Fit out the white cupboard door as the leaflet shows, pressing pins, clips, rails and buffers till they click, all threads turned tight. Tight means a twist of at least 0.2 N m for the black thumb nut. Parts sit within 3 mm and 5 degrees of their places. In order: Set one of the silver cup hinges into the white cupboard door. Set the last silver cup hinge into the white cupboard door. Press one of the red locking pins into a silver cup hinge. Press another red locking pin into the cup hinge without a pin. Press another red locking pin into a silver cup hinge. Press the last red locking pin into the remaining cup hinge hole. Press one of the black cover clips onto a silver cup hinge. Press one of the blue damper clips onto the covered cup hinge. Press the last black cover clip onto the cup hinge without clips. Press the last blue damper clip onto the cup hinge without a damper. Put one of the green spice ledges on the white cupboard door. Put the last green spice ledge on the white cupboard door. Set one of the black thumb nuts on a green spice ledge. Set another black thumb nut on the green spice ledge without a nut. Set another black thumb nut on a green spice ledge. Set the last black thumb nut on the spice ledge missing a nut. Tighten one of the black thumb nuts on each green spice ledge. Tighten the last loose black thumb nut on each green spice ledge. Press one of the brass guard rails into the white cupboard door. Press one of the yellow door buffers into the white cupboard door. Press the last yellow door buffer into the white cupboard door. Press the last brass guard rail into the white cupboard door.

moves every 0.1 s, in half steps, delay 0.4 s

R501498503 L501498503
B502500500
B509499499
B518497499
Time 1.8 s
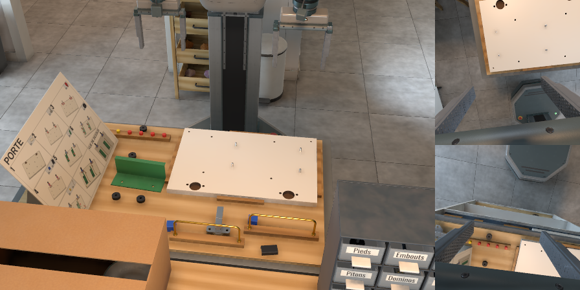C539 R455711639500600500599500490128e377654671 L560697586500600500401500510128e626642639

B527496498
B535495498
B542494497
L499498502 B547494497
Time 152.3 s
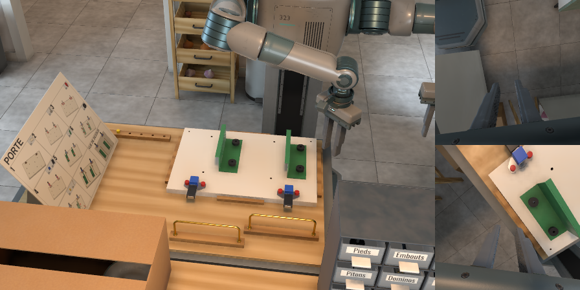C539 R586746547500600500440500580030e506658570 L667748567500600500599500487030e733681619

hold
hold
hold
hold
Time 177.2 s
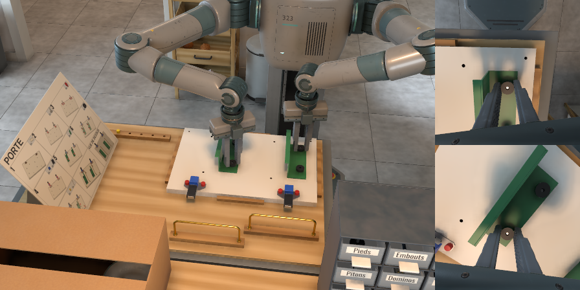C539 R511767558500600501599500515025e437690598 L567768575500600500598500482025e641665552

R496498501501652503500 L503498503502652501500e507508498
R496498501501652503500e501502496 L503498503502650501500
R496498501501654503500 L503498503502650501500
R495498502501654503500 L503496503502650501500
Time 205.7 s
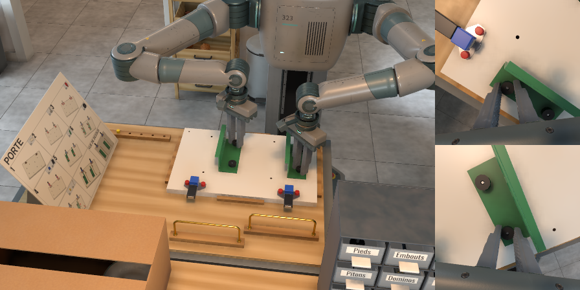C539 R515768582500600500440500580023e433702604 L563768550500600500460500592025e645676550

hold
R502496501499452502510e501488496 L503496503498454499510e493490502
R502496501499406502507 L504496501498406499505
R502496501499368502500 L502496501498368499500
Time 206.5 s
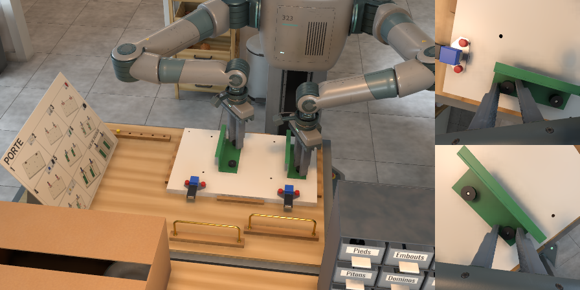C539 R515768582500600500434500575030e433701603 L564768550501600499454501589030e645675550

R502498501500350500500 L503498503499350502500e495486502
R502498501500352500500 L501498503497352501500
R502498501500352500500e501486498 L501498503498352499500
R501498503500352500500 L501498503500352500500
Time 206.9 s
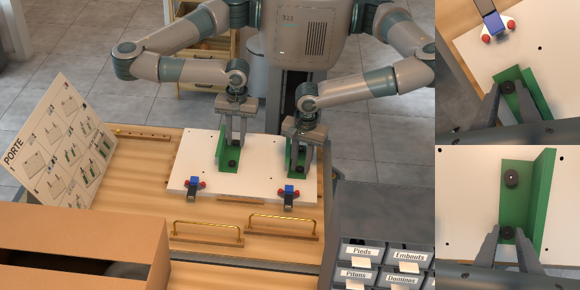C539 R515768582500600500400500501030e433700603 L563768550501600500403501525030e644673550

R501498503500350500500 L502498501500350500500e495486502
R503498503500350500500 L502498501499350502500
R504496501500350500500 L502498501497350501500
R502498501499350502500e501492496 L501498503498352499500e492482504
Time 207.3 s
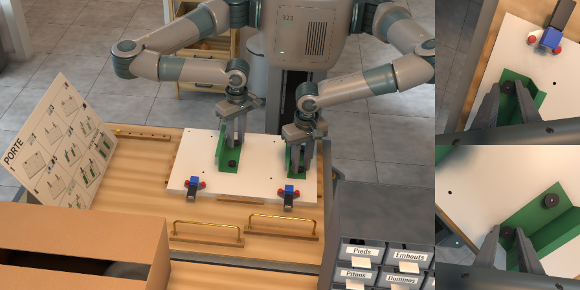C539 R515768582500600500433500426030e433698603 L563768550501600500417501444030e642670551

R502498501499352502500 L501498503500352500500
R501498503500352500500 L502498501500350500500
R501498503500352500500e501490498 L502498501500350500500e490478505
R501498503500350500500 L502498501498350499500
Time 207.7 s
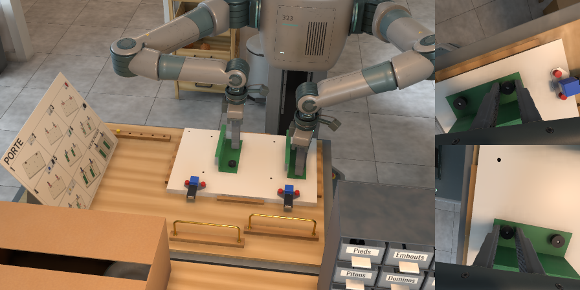C539 R515768582500600500511500401030e433697603 L564768550500600500488500401030e642667551

R502498501499350502500 L501498503498352499500
R502498501499350502500 L501498503498352499500
R502498501499350502500e503490497 L503498503498352499500e483476506
R501498503500352500500 L504498501498350499500
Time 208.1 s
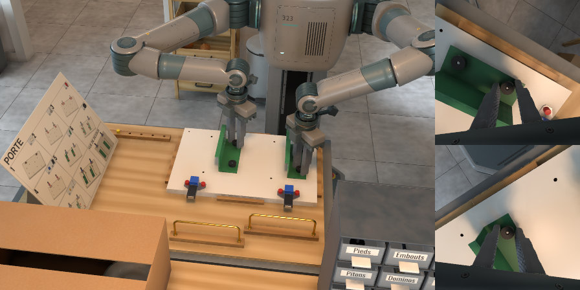C539 R515768582500600500582500442030e433695603 L563768550500600501566500425030e640663552

R501498503500352500500 L502498501497350501500
R501498503500354500500 L501498503499354502500e479472510
R502498501499388502500 L501498503499388502500
R502498501499438502470 L502498501500438500470
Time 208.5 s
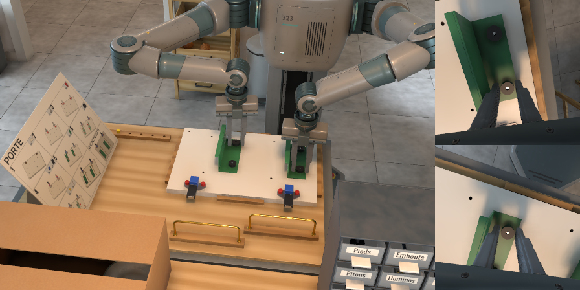C539 R515768582500600499597500524030e433694603 L563768550501600500600499500030e637659554

R502498501499512502500 L502498501500512500500
R502498501500576500500e501500498 L502498501500576500500e504514495
R502498501500622500500 L504498501500622500500e517532489
R502498501500642500500 L504498501500642500500
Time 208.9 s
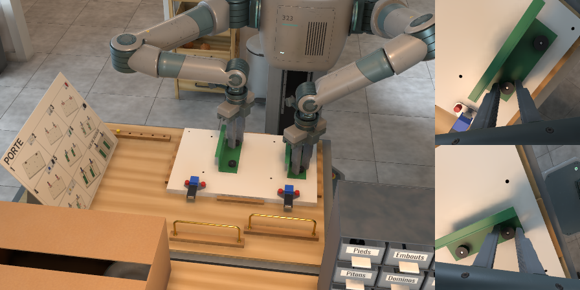C539 R515768582500600500555500583030e433693603 L563768550500600500573500568030e635654555

R502498501500648500500 L504498501500648500500
R502498501500650500500e500510500 L504498501500648500500
R502498501500650500500 L504498501501648498500
R502498501500652500500 L504498501501648498500e509528493
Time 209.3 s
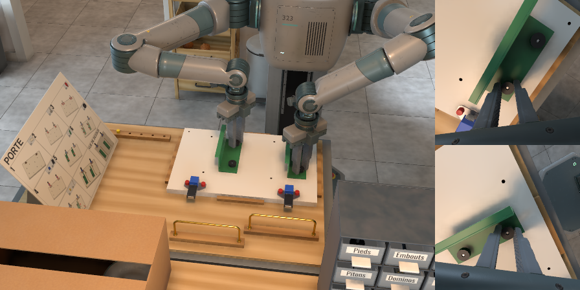C539 R515768582500600500583500556024e433694603 L563768550500600500594500534025e637658554

R502496501500652500500 L504498501501650498500
R502496501498650499500e499508502 L504498501501650498500
R502496501498648499500 L504498501500650500500
R502496501498648499500e499506502 L504498501500650500500
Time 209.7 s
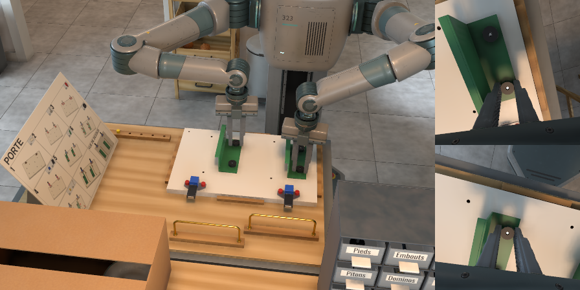C539 R515768582500600500597500475024e433695603 L563768550500600500588500453025e640663552

R502496501498650499500 L504498501500650500500
R502496501498650499500e499506502 L504498501500648500500e503520497
R502496501498650499500 L504498501501648498500
R502496501500650500500 L504498501501648498500
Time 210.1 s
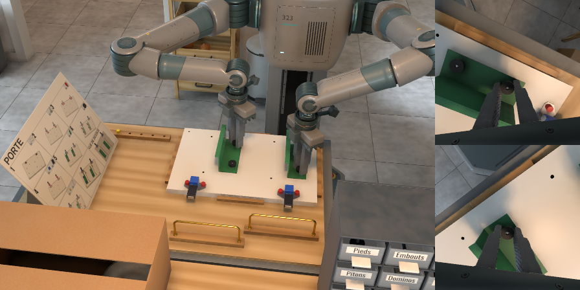C539 R515768582500600500545500411024e433697603 L563768550500600500523500403025e642667551

R502496501500650500500e500506500 L504496501501650498500e503518497
R502496501500650500500 L504496501501650498500
R502496501500648500500 L504496501501650498500
R502496501500648500500e499508502 L504496501501650498500e501516498
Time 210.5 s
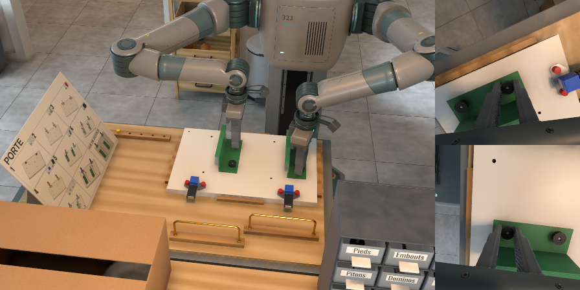C539 R515768582500600500463500407024e433698603 L563768550500600499442500418025e643670551

R502496501500650500500 L504496501501650498500
R502496501500650500500 L504496501501650498500
R502496501500650500500e500506500 L504496501501648498500e499512497
R502496501500650500500 L504496501501648498500
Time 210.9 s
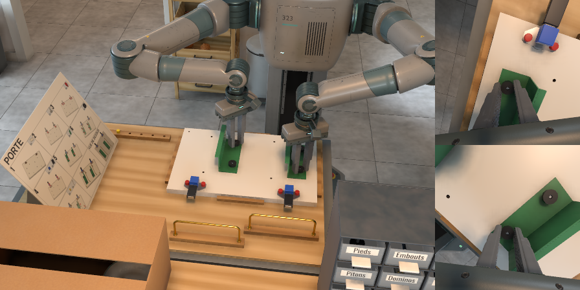C539 R515768582500600500406500466024e433700603 L563768550500600499401500489025e644673550

R502496501500650500500 L504496501501648498500
R502496501500620500500 L504496501500620500500e496510499
R502496501499574502500 L504496501500576500500
hold
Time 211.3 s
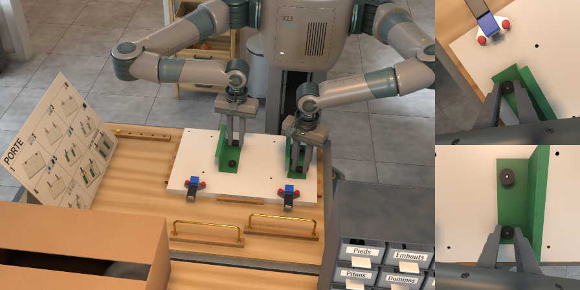C539 R515768582500600500412500548024e433701604 L563768550500600500426500568025e645675550

hold
hold
hold
R502496501500454500510 L504496501498452499510
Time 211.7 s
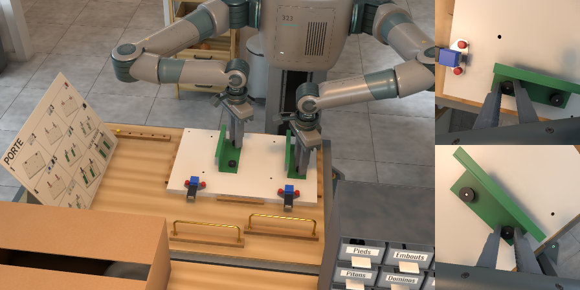C539 R515768582500600500457500590024e433702604 L563768550500600500480500598025e645676550

R502496501500408500506e498488499 L504496501498406499506
R502496501500370500500 L501498503498370499500e491488501
R501498503499358502500 L499498502500358500500
R501498503500354500500 L499498502500354500500
